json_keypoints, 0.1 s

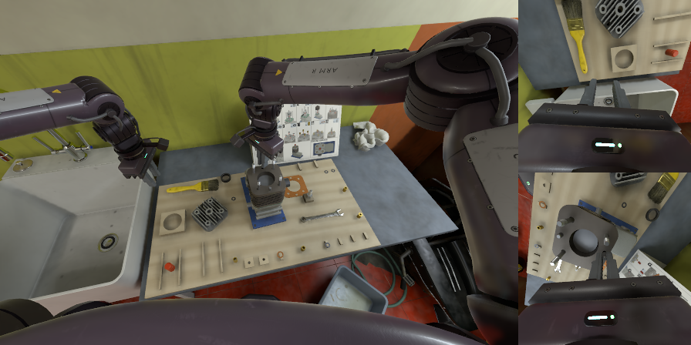R 539 15 1023, 1 1 -100, 69 73 1, 7. L 480 361 992, 1 -1 -100, -100 -4 -1, 30. Base. Head 3 52. Camera 132 7 1495, 61 3 -79, 5 -100 0
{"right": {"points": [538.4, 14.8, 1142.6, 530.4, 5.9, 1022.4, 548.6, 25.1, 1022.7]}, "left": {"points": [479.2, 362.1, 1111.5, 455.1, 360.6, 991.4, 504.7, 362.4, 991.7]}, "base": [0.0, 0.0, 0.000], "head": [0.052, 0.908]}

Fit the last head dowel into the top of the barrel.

{"right": {"points": [538.0, 15.0, 1139.9, 532.1, 8.3, 1019.8, 545.9, 23.0, 1020.0]}, "left": {"points": [479.1, 362.2, 1111.6, 455.0, 360.7, 991.5, 504.6, 362.4, 991.7]}, "head": [0.051, 0.908]}
